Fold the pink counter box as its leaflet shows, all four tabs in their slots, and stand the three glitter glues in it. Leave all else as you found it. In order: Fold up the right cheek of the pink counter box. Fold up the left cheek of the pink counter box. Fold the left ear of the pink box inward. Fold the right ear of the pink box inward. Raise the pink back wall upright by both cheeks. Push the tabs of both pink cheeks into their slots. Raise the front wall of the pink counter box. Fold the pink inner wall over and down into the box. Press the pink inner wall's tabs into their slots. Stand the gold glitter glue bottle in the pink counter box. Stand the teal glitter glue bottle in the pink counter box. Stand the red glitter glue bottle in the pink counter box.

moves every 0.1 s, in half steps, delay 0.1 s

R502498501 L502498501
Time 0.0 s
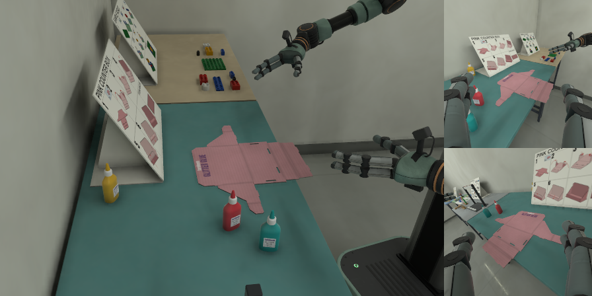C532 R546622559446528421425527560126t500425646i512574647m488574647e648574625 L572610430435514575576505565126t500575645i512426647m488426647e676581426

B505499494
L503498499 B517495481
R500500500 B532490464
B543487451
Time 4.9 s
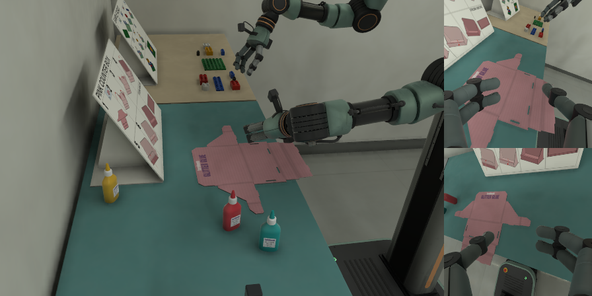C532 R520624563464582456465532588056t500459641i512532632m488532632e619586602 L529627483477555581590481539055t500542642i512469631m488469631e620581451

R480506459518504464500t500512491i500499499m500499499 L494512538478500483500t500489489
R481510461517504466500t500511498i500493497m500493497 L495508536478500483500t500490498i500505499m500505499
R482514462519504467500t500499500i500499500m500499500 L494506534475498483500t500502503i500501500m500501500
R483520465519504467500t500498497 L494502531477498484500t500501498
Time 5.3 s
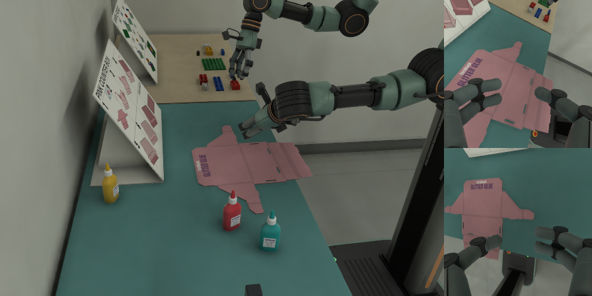C532 R515627555485593468476528593040t500470634i512527630m488527630e603583585 L528631490485570570587476543043t500532635i512472630m488472630e615580460

R485526470519504467500t500499497i500501501m500501501 L494498527477496487500t500499494
R490528478515504470500t500505498i500495498m500495498 L494496522481496489500t500495497i500504499m500504499
R496522486513504477500t500501499i500501500m500501500 L495494516483498493500t500490497i500508497m500508497
R499512497507502488500 L498496508489498496500t500499499i500500499m500500499
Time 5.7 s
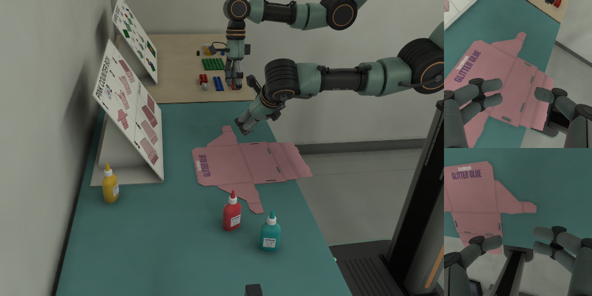C532 R513633551505598479484522596039t500471630i512527630m488527630e590575575 L526631494489580560584475548036t500528631i512475629m488475629e612577466

Lt500503499i500496501m500496501
R503498502
Li500497501m500497501
R503498499
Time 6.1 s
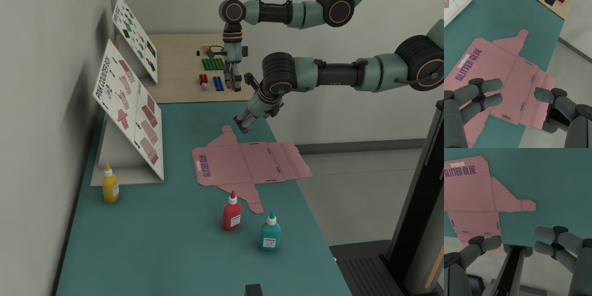C532 R513633551507598480484521596043t500469630i512530631m488530631e589574574 L526631495490581558583476549042t500531630i512471630m488471630e611577468

L503498499
hold
R503496499
hold
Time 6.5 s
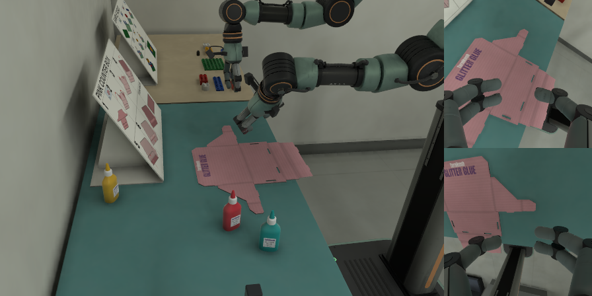C532 R513633551507598480484521596043t500469630i512530631m488530631e589574574 L526631495490581558583476549043t500531630i512471630m488471630e612577468

hold
hold
hold
R503502499 L503504499
R503514499e495514497 L503516499e495514497
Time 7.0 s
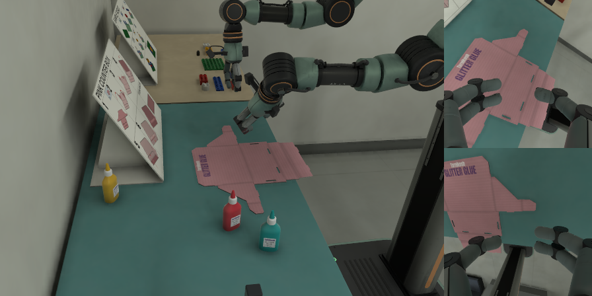C532 R513634551507598480484521596043t500469630i512530631m488530631e589574574 L526631495490581558583476549043t500531630i512471630m488471630e612577468

R503532499e495532497 L503532499e495532497
R502548501e496542500 L503546499e495542497
R502550501e494540499 L502550501e493540496
R502544501e496538500 L502546501e495538497
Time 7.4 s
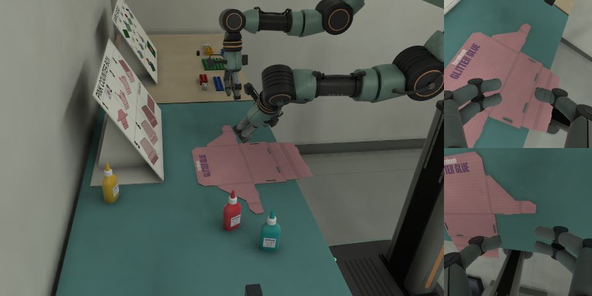C532 R513643551507598480484521596043t500469630i512530631m488530631e588582574 L526640495490581558583475549043t500531630i512471630m488471630e611585467

R503538499e497538498 L503540499e495538497
R504540500e497540498 L503538499e495540497
R503536499e497540498 L503534499e497540498
R503524499e497536498 L503524499e496538500
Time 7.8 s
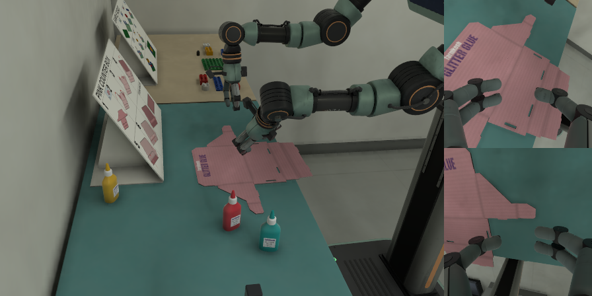C532 R513652551507598480484521596043t500469630i512530631m488530631e589591574 L526649495490581558583476549043t500531630i512471630m488471630e611594467

hold
hold
hold
R504500500
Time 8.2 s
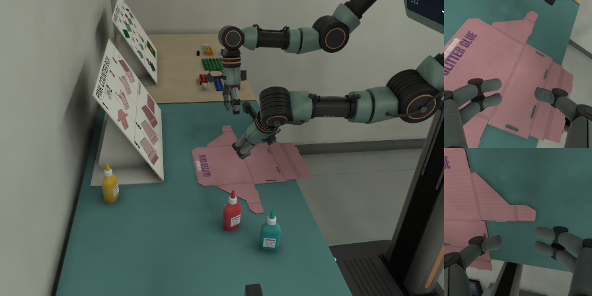C532 R513653551507598480484521596043t500469630i512530631m488530631e589594574 L526650495490581558583475549043t500531630i512471630m488471630e611597467

hold
R502508501504500500500 L502508501
R498532503512500503500 L498530503500502500500
R496552502519500504500 L495550504
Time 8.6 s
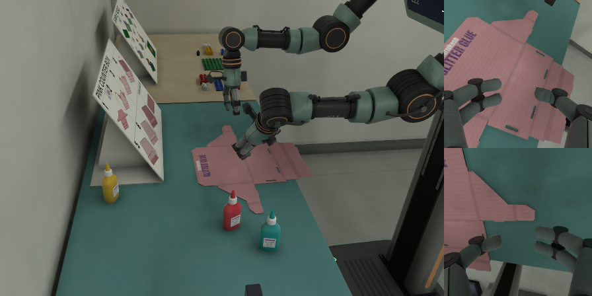C532 R513656551506598483484517597043t500469630i512530631m488530631e588593573 L526653495490581558584475549043t500531630i512471630m488471630e611596467

R496558502521500503500 L494552503
R496548502517502503500 L496544502500500500500
R501536503511502502500 L500534500
R503526502 L503526499
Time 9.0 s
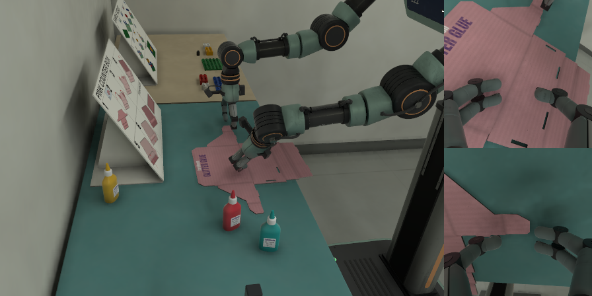C532 R512667552505600495485506599043t500469630i512530631m488530631e586591570 L524663496491581558584475548043t500531630i512471630m488471630e606593466

R504518500 L504518500
R503512499 L503514502
R503508499
Lm500497502
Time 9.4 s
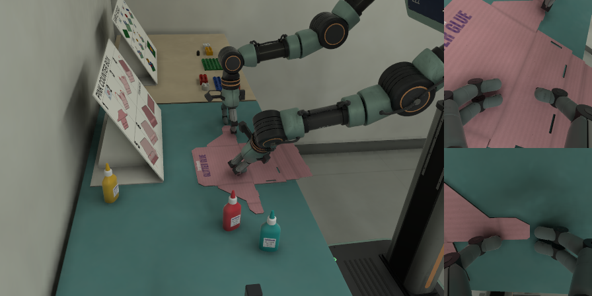C532 R512669552504600495485505599043t500469629i512530630m488530630e585589569 L524665495489581558584477549042t500531630i512471630m488472628e605591465

L506510501m500497503
Lm500496504
Lm500495504
R504506498t500499501i500501502 L508510502m500494505
R505506491500498500500 L508512502
R505504482 Lm500493505
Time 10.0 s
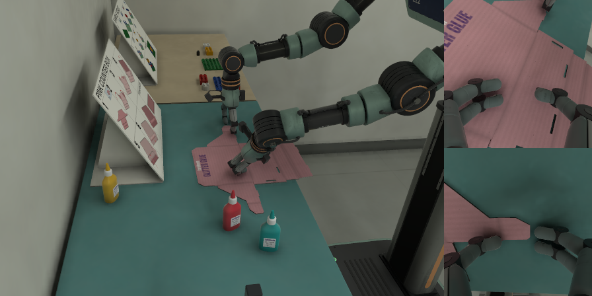C532 R512669552503600496484505599043t500469629i512530630m488530630e585590569 L523665495489581557584477549042t500531630i512471630m488473628e605591466

R506504481i500501502 Lm500492506
R506504485 Lm500491506
R506502490499500497500 Lm500490506
R507500492 Lm500489506
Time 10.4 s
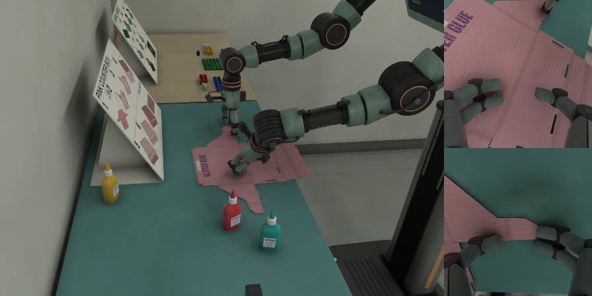C532 R512668549503600496484504599046t500469630i512533631m488530631e585590567 L523665495489581557584477549042t500531630i512471630m488474629e605592466

R506492494501500498500 Lm500488506
R507484492i500497500 Lm500487506
R503478490i500496500 Lm500486507
R503476488i500494499 Lm500485507
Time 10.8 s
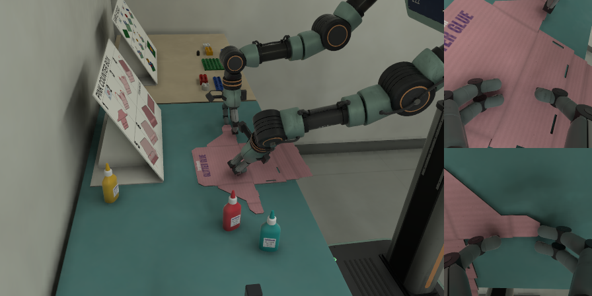C532 R513666548504600497484503599047t500468630i512535633m488530631e587591567 L523665495489582557584477549042t500531630i512471630m488474629e605592466

R505478484t500501499i500493498
R505480480497498498500i500492497 Lm500484506
R504484477495498497500i500490497 Lm500484506
R502486485491500499500i500489496 Lm500483506
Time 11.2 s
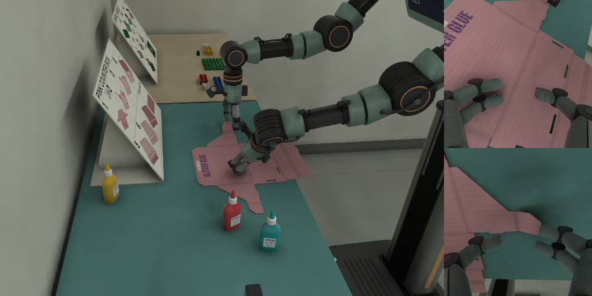C532 R513662546504600496484505599046t500469629i512536632m488530631e587591566 L524665495489582557584477549042t500531630i512471630m488473630e605592466

R497492505485500503500i500488496 Lm500483507
R491502527482500503500i500489497 Lm500482507
R484514537481500501500i500492498
R483524529485500498500i500502501 Lm500482506
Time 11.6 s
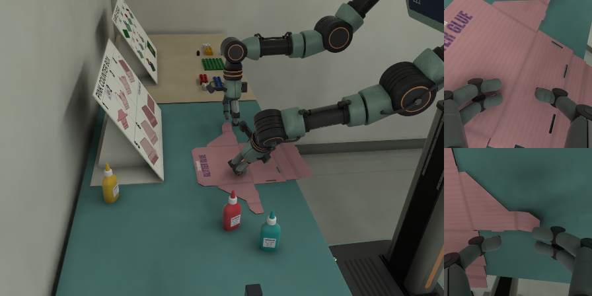C532 R512662549502599485484515598041t500469629i512524628m488530631e587592572 L524665495489582557584477549042t500531630i512471630m488472630e605592466

R485530510486500496500i500505502 Lm500481506
R491526483488500497500i500506502
R498516460 Lm500480507
R505506443497500501500
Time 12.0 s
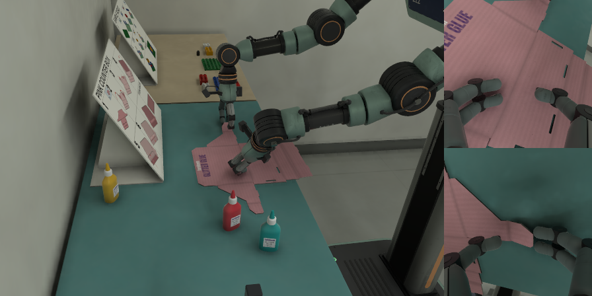C532 R510667547504597477484524596043t500469629i512530630m488530631e583588572 L524665495489582557584477549042t500531630i512471630m488472630e605592466

R507498439 Lm500479507
R508488447
R506466457497500501500 Lm500478506
R504448465496500500500
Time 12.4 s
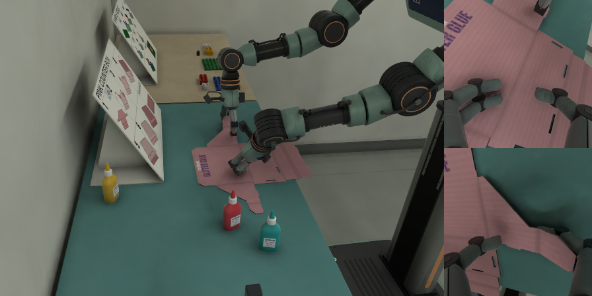C532 R511664537504597476484524596045t500469629i512531631m488531631e585589567 L524665495489582557584477549043t500531630i512471630m488472630e605592466

R506436457492500498500
R508436447490500497500i500497499m500497499 Lm500478506
R511444437486498496500 Lm500478506
R509456432481498496500m500497499
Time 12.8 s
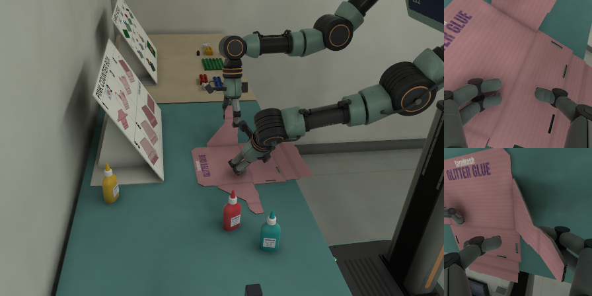C532 R513651526505595469484531594045t500469629i512531631m488531631e587590563 L524665496489582557584477549043t500531630i512471630m488471630e605592466

R510472434481500496500
R507476444483500497500i500498499 Lm500477506
R504466470i500498500
R500448493i500498500m500498500
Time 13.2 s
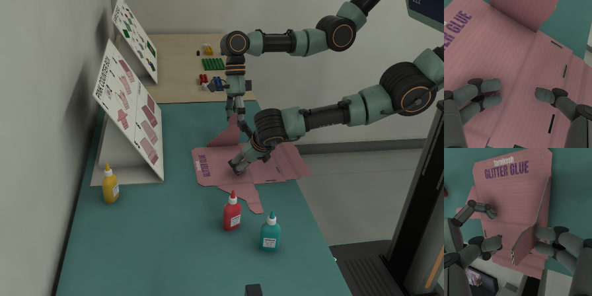C532 R515645515507591459485542590043t500469629i512529630m488530630e587589560 L524665496489582557584477549043t500531630i512471630m488471630e605592466

R497438505i500499501
R499442506m500500501
R498466503i500501500m500501500
hold
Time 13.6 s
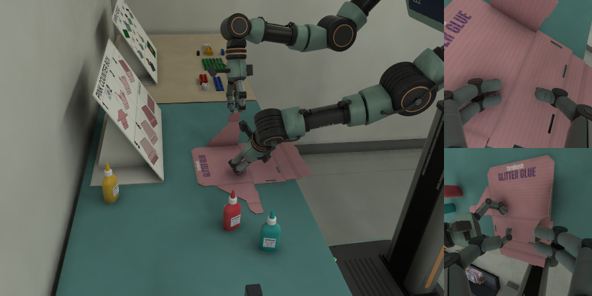C532 R515634516506591459485542590043t500469629i512529631m488529631e587589560 L524665496489582557584477549043t500531630i512471630m488470630e605592466

R497500501
R497500501
hold
hold
R497504501
